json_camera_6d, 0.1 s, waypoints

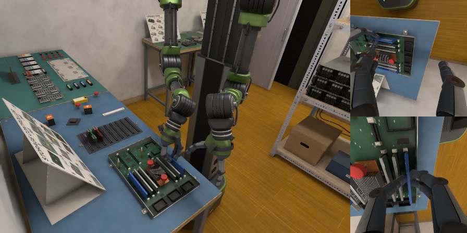R -14 174 903, 3 85 53, 75 -37 55, 6, tips 0 -12 145, 12 11 146, -12 11 146. L 100 172 747, -34 71 62, 57 68 -47, 126, tips 0 75 145, 12 -74 147, -12 -74 146. Base. Camera 702, 7 -82 -57
{"right": {"position": [-0.014, 0.174, 0.903], "rotation": [-0.656, -0.380, 0.652, 0.754, -0.365, 0.546], "gripper": 0.006, "thumb": [0.000, -0.012, 0.145], "index": [0.012, 0.011, 0.146], "middle": [-0.012, 0.011, 0.146]}, "left": {"position": [0.100, 0.172, 0.747], "rotation": [0.753, -0.198, 0.627, 0.566, 0.681, -0.465], "gripper": 0.126, "thumb": [0.000, 0.075, 0.145], "index": [0.012, -0.074, 0.147], "middle": [-0.012, -0.074, 0.146]}, "base": [0.000, 0.000, 0.000]}

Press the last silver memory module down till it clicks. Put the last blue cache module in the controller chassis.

{"right": {"position": [-0.013, 0.171, 0.902], "rotation": [-0.658, -0.381, 0.650, 0.753, -0.355, 0.554], "gripper": 0.010, "thumb": [0.000, -0.014, 0.145], "index": [0.012, 0.012, 0.146], "middle": [-0.012, 0.013, 0.146]}, "left": {"position": [0.100, 0.172, 0.747], "rotation": [0.753, -0.198, 0.627, 0.566, 0.680, -0.466], "gripper": 0.126, "thumb": [0.000, 0.073, 0.146], "index": [0.012, -0.074, 0.146], "middle": [-0.012, -0.074, 0.146]}, "base": [0.000, 0.000, 0.000]}
